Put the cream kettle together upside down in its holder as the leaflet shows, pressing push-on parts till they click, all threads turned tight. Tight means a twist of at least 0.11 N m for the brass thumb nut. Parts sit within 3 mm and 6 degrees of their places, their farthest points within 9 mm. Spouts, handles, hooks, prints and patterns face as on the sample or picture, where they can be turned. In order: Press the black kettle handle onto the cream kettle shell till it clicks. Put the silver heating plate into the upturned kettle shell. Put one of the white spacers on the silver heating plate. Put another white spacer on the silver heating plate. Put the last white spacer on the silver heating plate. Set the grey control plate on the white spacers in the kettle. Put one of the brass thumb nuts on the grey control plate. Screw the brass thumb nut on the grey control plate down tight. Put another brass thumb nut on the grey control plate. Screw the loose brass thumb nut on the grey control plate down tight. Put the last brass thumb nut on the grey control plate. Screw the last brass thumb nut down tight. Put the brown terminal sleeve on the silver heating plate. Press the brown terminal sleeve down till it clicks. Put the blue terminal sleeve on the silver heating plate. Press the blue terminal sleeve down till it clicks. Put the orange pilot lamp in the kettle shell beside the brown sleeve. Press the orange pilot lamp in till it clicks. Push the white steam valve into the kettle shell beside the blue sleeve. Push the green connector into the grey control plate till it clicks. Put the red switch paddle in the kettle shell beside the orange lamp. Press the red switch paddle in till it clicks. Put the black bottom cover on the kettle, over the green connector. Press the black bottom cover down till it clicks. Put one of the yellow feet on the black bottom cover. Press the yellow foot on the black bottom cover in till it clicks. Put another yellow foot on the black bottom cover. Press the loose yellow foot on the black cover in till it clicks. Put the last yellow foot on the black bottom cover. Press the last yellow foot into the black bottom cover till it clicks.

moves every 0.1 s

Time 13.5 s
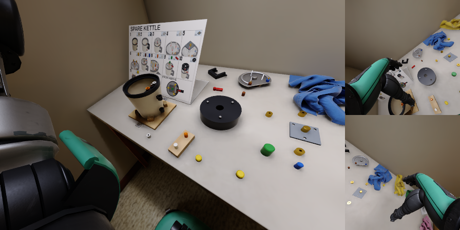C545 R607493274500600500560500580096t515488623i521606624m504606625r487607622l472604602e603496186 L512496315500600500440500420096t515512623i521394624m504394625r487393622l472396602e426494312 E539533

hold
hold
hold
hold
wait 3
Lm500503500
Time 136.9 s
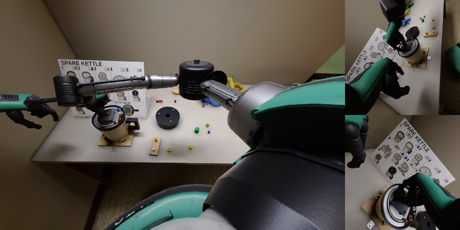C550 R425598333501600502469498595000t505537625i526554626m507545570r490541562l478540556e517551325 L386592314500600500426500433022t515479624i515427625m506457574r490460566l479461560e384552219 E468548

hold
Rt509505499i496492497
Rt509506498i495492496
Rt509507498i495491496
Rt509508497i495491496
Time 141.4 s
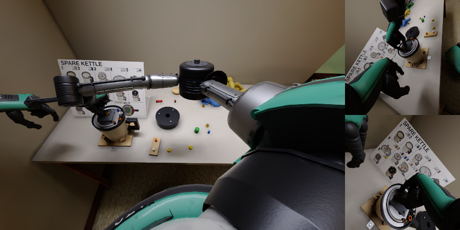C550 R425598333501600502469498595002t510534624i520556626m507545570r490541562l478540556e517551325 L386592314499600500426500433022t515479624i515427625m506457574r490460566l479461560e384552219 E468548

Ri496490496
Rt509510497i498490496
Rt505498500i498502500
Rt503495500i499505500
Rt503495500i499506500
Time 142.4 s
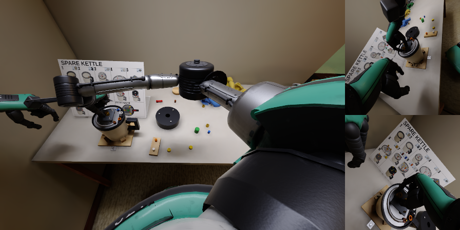C550 R425598332501600502469498595006t503531625i528558626m507545570r490541562l478540556e517551325 L386592314499600500426500433022t515479624i515427625m506457574r490460566l479461560e384552219 E468548

Rt502509500i499491499
Rt508512499i494489497
Rt509511498i494488496
Rt509506499i495491497
hold
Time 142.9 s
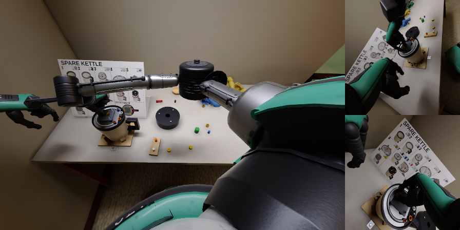C550 R425598333501600502469498595000t506537625i526555626m507545570r490541562l478540556e517551325 L386592314499600500426500433022t515479624i515427625m506457574r490460566l479461560e384552219 E468548

Rt509505498i495492496
Rt509506498i495491496
Rt510507497i495491496
Rt510508497i496491496
Rt510509497i497491496
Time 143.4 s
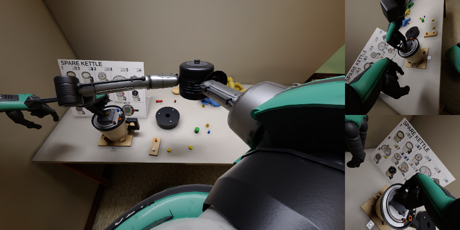C550 R425598333501600502469498595003t511533624i519556626m507545570r490541562l478540556e517551325 L386592314499600500426500433022t515479624i515427625m506457574r490460566l479461560e384552219 E468548

Rt509510497
hold
Rt503497500i498504500
Rt503494500i498507500
Rt501495500i499506500
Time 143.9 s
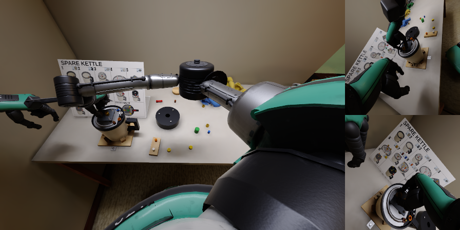C550 R425598332501600502469498595010t516529624i515561625m507545570r490541562l478540556e517551325 L386592314499600500426500433022t515479624i515427625m506457574r490460566l479461560e384552219 E468548

Rt496497500i505503500
Rt489502500i510498500
Rt487505500i512495500
Rt491507500i508493500
Rt499508500i501492500
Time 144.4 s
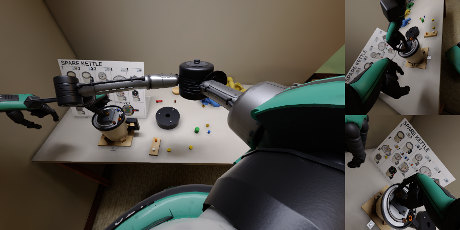C550 R425598332501600502469498595004t503532625i529557626m507545570r490541562l478540556e517551325 L386592314499600500426500433022t515479624i515427625m506457574r490460566l479461560e384552219 E468548

Rt506511499i496490498
Rt509512498i494488496
Rt509506499i495491497
Ri495492497
Rt509505499
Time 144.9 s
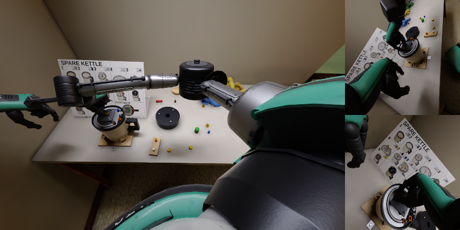C550 R425598333501600502469498595000t507536625i525555626m507545570r490541562l478540556e517551325 L386592314499600500426500433022t515479624i515427625m506457574r490460566l479461560e384552219 E468548

Rt509506498i495491496
Rt509507498i495491496
Rt510508497
Ri497491496
Rt509510497
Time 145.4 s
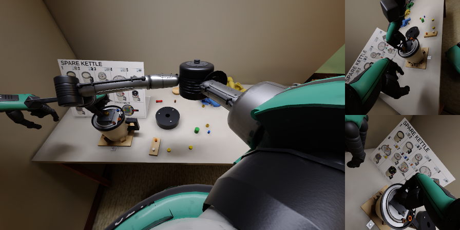C550 R425598333501600502469498595003t511533624i518556626m507545570r490541562l478540556e517551325 L386592314499600500426500433022t515479624i515427625m506457574r490460566l479461560e384552219 E468548

Rt508510497
Rt504498500i498503500
Rt504495500i498506500
Rt503494500i498506500
Rt498497500i502503500
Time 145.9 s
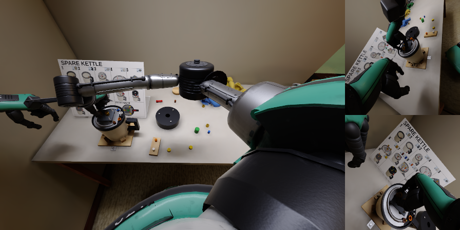C550 R425598332501600502469498595011t516528624i515562625m507545570r490541562l478540556e517551325 L386592314499600500426500433022t515479624i515427625m506457574r490460566l479461560e384552219 E468548

Rt491500500i508500500
Rt487504500i512496500
Rt489506500i511494500
Rt496508500i504493500
Rt504510499i498491498
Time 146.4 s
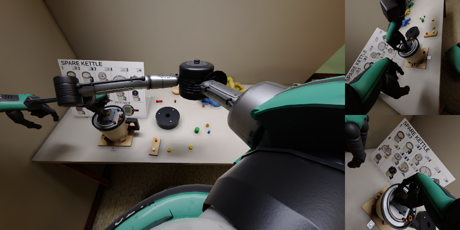C550 R425598332501600502469498595003t503533625i528556626m507545570r490541562l478540556e517551325 L386592314499600500426500433022t515479624i515427625m506457574r490460566l479461560e384552219 E468548

Rt509512499i494488497
Rt509507499i494490497
Rt509506499
Ri495492497
Rt509507498i495492496
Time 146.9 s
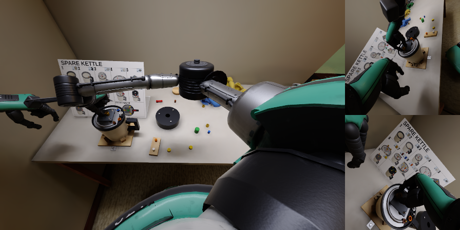C550 R425598333501600502469498595000t507535625i524555626m507545570r490541562l478540556e517551325 L386592314499600500426500433022t515479624i515427625m506457574r490460566l479461560e384552219 E468548

Rt509507498
Rt510508497i496491496
Rt509509497i496490496
Rt509510497
Rt508511497
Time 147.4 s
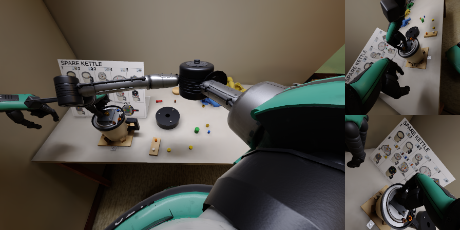C550 R425598333501600502469498595004t513532625i517557626m507545570r490541562l478540556e517551325 L386592314499600500426500433022t515479624i515427625m506457574r490460566l479461560e384552219 E468548

Rt504499500i499502500
Rt503497500i499504500
Rt503495500i499506500
Rt500497500i501504500
Rt494499500i506502500
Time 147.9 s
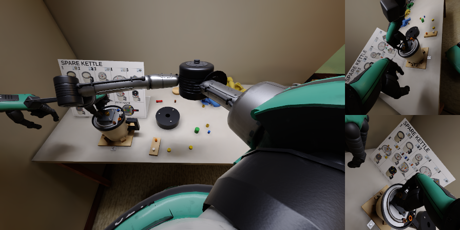C550 R425598332501600502469498595012t515527625i516562626m507545570r490541562l478540556e517551325 L386592314499600500426500433022t515479624i515427625m506457574r490460566l479461560e384552219 E468548

Rt488503500i510498500
Rt487506500i511494500
Rt493507500i507493500
Rt501509499i500492499
Rt507511498i495489497
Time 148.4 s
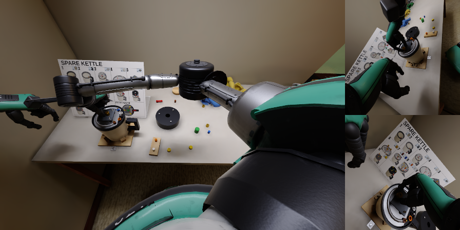C550 R425598333501600502469498595000t504536625i528555626m507545570r490541562l478540556e517551325 L386592314499600500426500433022t515479624i515427625m506457574r490460566l479461560e384552219 E468548

Rt509511498i494488496
Rt509506499i495491497
hold
Rt509505499i495492497
Rt509506498i495492496
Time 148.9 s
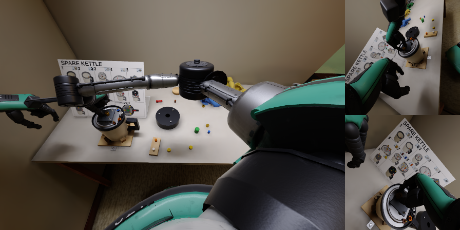C550 R425598333501600502469498595000t507535625i523556626m507545570r490541562l478540556e517551325 L386592314499600500426500433022t515479624i515427625m506457574r490460566l479461560e384552219 E468548

Rt509507498i495491496
Rt510508497i496491496
Rt510509497i497491496
hold
Rt508511497
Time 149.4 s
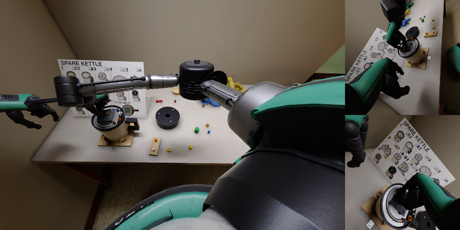C550 R425598333501600502469498595003t513533624i516556625m507545570r490541562l478540556e517551325 L386592314499600500426500433022t515479624i515427625m506457574r490460566l479461560e384552219 E468548

Rt503497500i499503501
Rt503495500i499507501
Rt502495500
Rt497497500i504503500
Rt490501500i509499500
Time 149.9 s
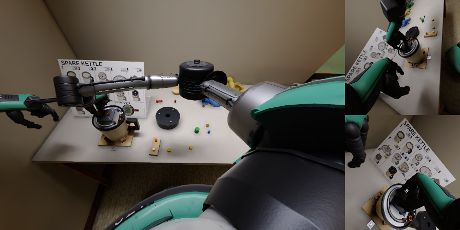C550 R425598332501600502469498595012t514527625i518562626m507545570r490541562l478540556e517551325 L386592314500600500426500433022t515479624i515427625m506457574r490460566l479461560e384552219 E468548

Rt487505500i512495500
Rt490507500i509494500
Rt498508500i503493499
Rt505510499i497490497
Rt509512498i494488496
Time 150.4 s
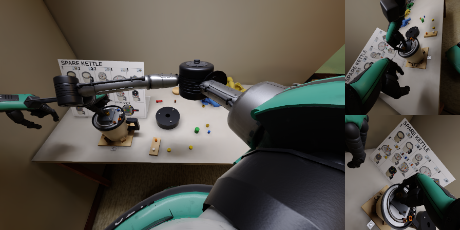C550 R425598333501600502469498595000t505537625i527555625m507545570r490541562l478540556e517551325 L386592314500600500426500433022t515479624i515427625m506457574r490460566l479461560e384552219 E468548

Rt509507499i494491497
hold
Rt509505499
Rt509506498i496491496
Rt509507498i495491496
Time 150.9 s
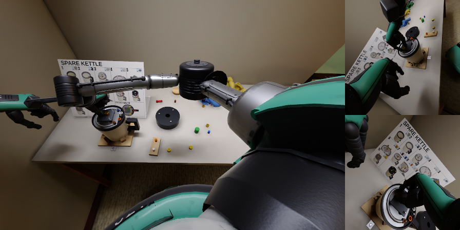C550 R425598333501600502469498595001t508535625i523556626m507545570r490541562l478540556e517551325 L386592314499600500426500433022t515479624i515427625m506457574r490460566l479461560e384552219 E468548

Rt509508497i495491496
R500500499t510509497i496491496
hold
Rt509510497
Rt505498500i499502500
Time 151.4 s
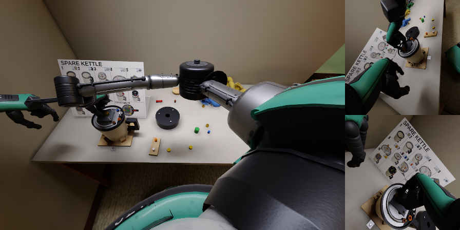C550 R425598333501600502469498595004t513533625i516556625m507545570r490541562l478540556e517551325 L386592314499600500426500433022t515479624i515427625m506457574r490460566l479461560e384552219 E468548

Rt504495500i499505500
Rt503495500i499506500
Rt499497500i502504500
Rt492500500i507501500
Rt487504500i511497500
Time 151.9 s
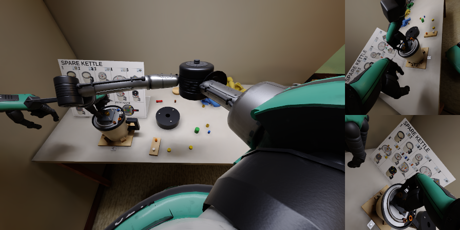C550 R425598332501600502469498595011t511528625i521562625m507545570r490541562l478540556e517551325 L386592314500600500426500433022t515479624i515427625m506457574r490460566l479461560e384552219 E468548

Rt488506500i511494500
Rt494507500i505493500
Rt502509500i498491499
Rt507511498i494489497
Rt509511498i494488496
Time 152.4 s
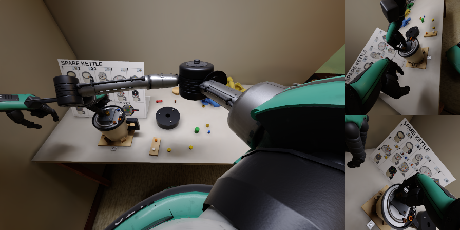C550 R425598333501600502469498595000t505537625i526554626m507545570r490541562l478540556e517551325 L386592314500600500426500433022t515479624i515427625m506457574r490460566l479461560e384552219 E468548

Rt509506499i496492497
Ri496492497
Rt510506499i496492497
Rt509507498i495492496
Rt510507497i495491496
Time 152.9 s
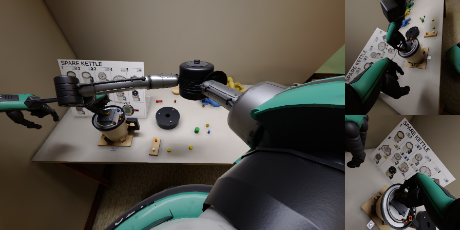C550 R425598333501600502469498595001t508535625i522556626m507545570r490541562l478540556e517551325 L386592314499600500426500433022t515479624i515427625m506457574r490460566l479461560e384552219 E468548

Rt510508497i496491496
Rt510509497i497491496
hold
Rt508511497i500491497
Rt504497500i499504501
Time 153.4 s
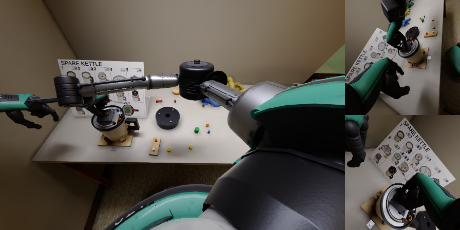C550 R425598332501600502469498595003t513533625i516556625m507545570r490541562l478540556e517551325 L386592314499600500426500433022t515479624i515427625m506457574r490460566l479461560e384552219 E468548

Rt503494500i499507501
Rt502494500i500506500
Rt496497500i505503500
Rt489502500i510498500
Rt487506500i512495500
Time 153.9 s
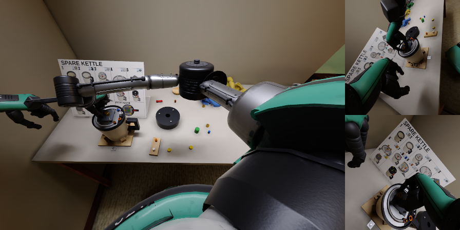C550 R425598332501600502469498595010t508528625i523561626m507545570r490541562l478540556e517551325 L386592314499600500426500433022t515479624i515427625m506457574r490460566l479461560e384552219 E468548

Rt491507500i508493500
Rt499508500i501492499
Rt506510499i495490497
Rt509512498i494488496
Rt509506499i495491497
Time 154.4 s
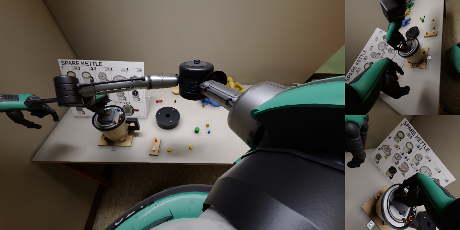C550 R425598333501600502469498595000t505537624i526554626m507545570r490541562l478540556e517551325 L386593314500600500426500433022t515479624i515427625m506457574r490460566l479461560e384552219 E468548

Rt509505499
Ri495492497
Rt509506498i495492496
Rt509507498i495491496
Rt510508497i496491496
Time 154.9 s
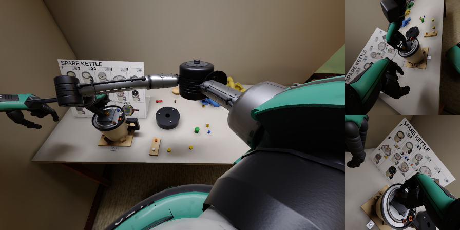C550 R425598333501600502469498595002t509534625i520556626m507545570r490541562l478540556e517551325 L386592314499600500426500433022t515479624i515427625m506457574r490460566l479461560e384552219 E468548

Rt510509497i497491496
hold
Rt508511497
Rt504498500i498503500
Rt503495500i498506500
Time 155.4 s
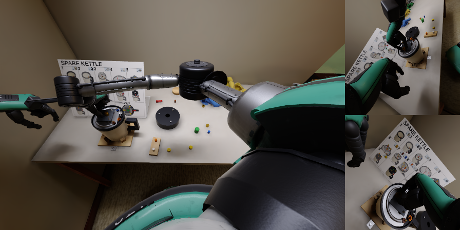C550 R425598332501600502469498595005t513531625i516558625m507545570r490541562l478540556e517551325 L386592314499600500426500433022t515479624i515427625m506457574r490460566l479461560e384552219 E468548

Rt503494500i499506500
Rt498497500i503503500
Rt492500500i508500500
Rt487504500i511496500
Rt489506500i510494500
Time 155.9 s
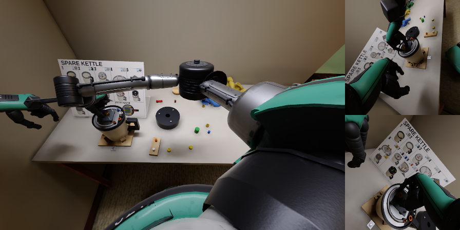C550 R425598332501600502469498595009t505529625i525560625m507545570r490541562l478540556e517551325 L386592314499600500426500433022t515479624i515427625m506457574r490460566l479461560e384552219 E468548

Rt495508500i504493500
Rt504510500i498491499
Rt508512498i494489497
Rt510507499
hold
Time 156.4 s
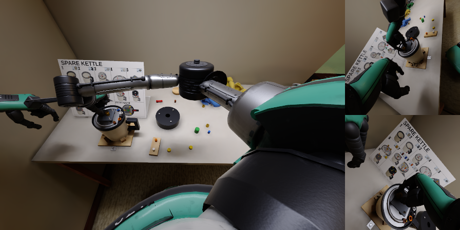C550 R425598333501600502469498595000t506537625i525555626m507545570r490541562l478540556e517551325 L386592314499600500426500433022t515479624i515427625m506457574r490460566l479461560e384552219 E468548

Rt509505499i496492497
Rt509506498i496492496
Rt509507498i495492496
Rt510508497i495491496
Ri496491496
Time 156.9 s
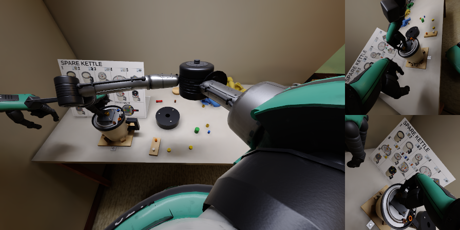C550 R425598333501600502469498595002t509534624i520556626m507545570r490541562l478540556e517551325 L386592314499600500426500433022t515479624i515427625m506457574r490460566l479461560e384552219 E468548

Rt510509497i497491497
Rt509510497
Rt505499500i498502500
Rt504496500i499504500
Rt503494500i499506500
